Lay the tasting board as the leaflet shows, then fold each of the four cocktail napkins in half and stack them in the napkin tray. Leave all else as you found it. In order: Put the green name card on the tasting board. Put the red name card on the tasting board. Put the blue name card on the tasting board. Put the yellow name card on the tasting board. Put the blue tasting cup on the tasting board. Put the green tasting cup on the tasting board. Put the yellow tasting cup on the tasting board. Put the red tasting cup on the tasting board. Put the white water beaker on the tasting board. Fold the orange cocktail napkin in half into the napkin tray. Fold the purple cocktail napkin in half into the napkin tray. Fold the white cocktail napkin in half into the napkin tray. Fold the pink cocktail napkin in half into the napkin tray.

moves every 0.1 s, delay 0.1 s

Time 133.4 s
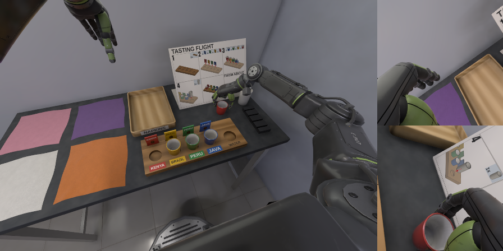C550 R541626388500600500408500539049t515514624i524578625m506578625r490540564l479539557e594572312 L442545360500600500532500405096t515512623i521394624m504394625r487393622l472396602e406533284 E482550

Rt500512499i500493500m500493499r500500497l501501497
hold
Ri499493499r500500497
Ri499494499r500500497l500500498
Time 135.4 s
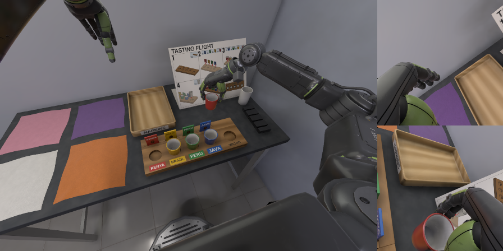C550 R519600368500600499407501537049t515514624i524577625m507577625r490543556l478542550e598564312 L442545360500600500532500405096t515512623i521394624m504394625r487393622l472396602e406533284 E482550

R473498475500499500500
R473498475500499500500
R472498475500498500500
R472499475e491498507
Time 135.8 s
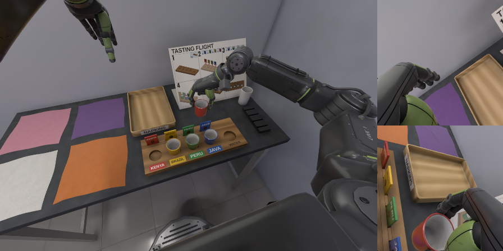C550 R507600357500600499406501535049t515514624i524577625m507577625r490543556l478542550e595565314 L442545360500600500532500405096t515512623i521394624m504394625r487393622l472396602e407533284 E482550

R473499475500499501500e490499507
R473498475500499501500
R473499475500499500500
R472498474500498500500
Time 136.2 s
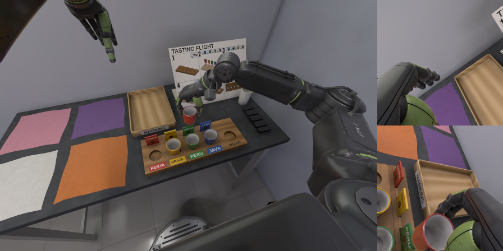C550 R496601347500600499406500533049t515514624i524577625m507577625r490543556l478542550e590565317 L442545360500600500532500405096t515512623i521394624m504394625r487393622l472396602e407533284 E482550

R473498475
R473499475500499500500
R473499475500499500500
R472499475500499500500
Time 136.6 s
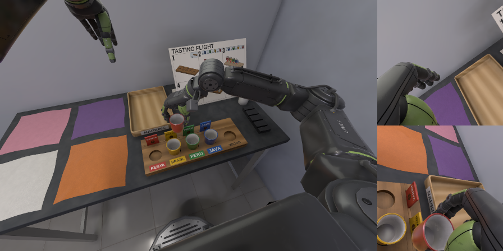C550 R484600336500600499405500531049t515514624i524577625m507577625r490543556l478542550e581567322 L442545361500600500532500405096t515512623i521394624m504394625r487393622l472396602e407533284 E482550

R473498475500499500500
R473499475501498500500
R473500475e473501508
R473502476500499500500e471502507
